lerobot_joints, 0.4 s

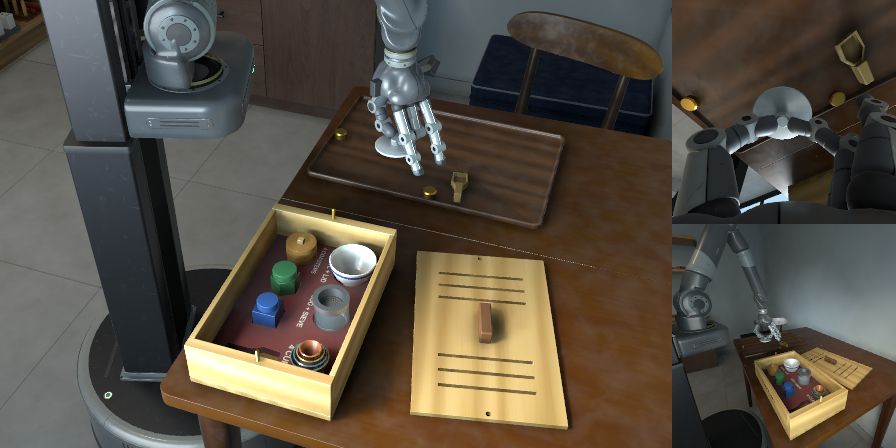R joints -7 23 1 131 -11 28 58, 454 49 92, 2 -2 -100, 60 -80 2, 11, tips 0 -20 158, 30 101 174, 0 15 160, -30 104 172. Torso joints 731. Base. Camera 357 -1231 936, -1 77 -64, 100 2 1
{"j1.pos": -6.6, "j2.pos": 23.3, "j3.pos": 1.4, "j4.pos": 131.5, "j5.pos": -11.1, "j6.pos": 28.3, "j7.pos": 57.5, "grip.pos": 7, "thumb_x.pos": 0.0, "thumb_y.pos": -20.1, "thumb_z.pos": 158.3, "index_x.pos": 30.3, "index_y.pos": 100.6, "index_z.pos": 173.8, "middle_x.pos": 0.0, "middle_y.pos": 14.6, "middle_z.pos": 160.3, "ring_x.pos": -30.3, "ring_y.pos": 104.4, "ring_z.pos": 172.5, "t1.pos": 731.3, "forward.pos": 0.0, "left.pos": 0.0, "turn_left.pos": 0.0}

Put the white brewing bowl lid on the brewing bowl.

{"j1.pos": 15.2, "j2.pos": 18.0, "j3.pos": 8.4, "j4.pos": 136.0, "j5.pos": -14.5, "j6.pos": 29.1, "j7.pos": 17.5, "grip.pos": 0, "thumb_x.pos": 0.0, "thumb_y.pos": -14.1, "thumb_z.pos": 155.2, "index_x.pos": 30.3, "index_y.pos": 95.7, "index_z.pos": 176.0, "middle_x.pos": 0.0, "middle_y.pos": 5.7, "middle_z.pos": 155.9, "ring_x.pos": -30.3, "ring_y.pos": 108.5, "ring_z.pos": 169.5, "t1.pos": 731.3, "forward.pos": -0.1, "left.pos": 0.0, "turn_left.pos": 0.0}
